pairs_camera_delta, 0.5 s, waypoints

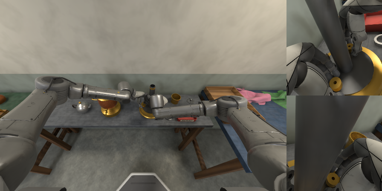R 115 77 800, -17 52 84, 76 -47 45, 30, tips 15 28 134, 25 74 136, 7 74 135, -11 74 131. L 5 76 800, 18 81 56, -76 47 -44, 30, tips 15 -28 134, 25 -74 135, 6 -74 136, -12 -74 131. Base. Head 0 46. Camera 684, 0 -69 -72

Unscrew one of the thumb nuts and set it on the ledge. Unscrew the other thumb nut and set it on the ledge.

R: position x=+0 y=+0 z=+0 rotation rx=+0.0 ry=+0.0 rz=-0.2 grip=-7 thumb thumb_x=+1 thumb_y=+4 thumb_z=+0 index index_x=+0 index_y=-6 index_z=+0 middle middle_x=+0 middle_y=-4 middle_z=+0 ring ring_x=+0 ring_y=-5 ring_z=+0 | L: position x=+0 y=-1 z=+0 rotation rx=-0.1 ry=-0.7 rz=+0.1 grip=-6 thumb thumb_x=+1 thumb_y=-4 thumb_z=+1 index index_x=+0 index_y=+3 index_z=+1 middle middle_x=+0 middle_y=+5 middle_z=+0 ring ring_x=+0 ring_y=+5 ring_z=+0 | base forward=+0 left=+0 turn_left=+0.0
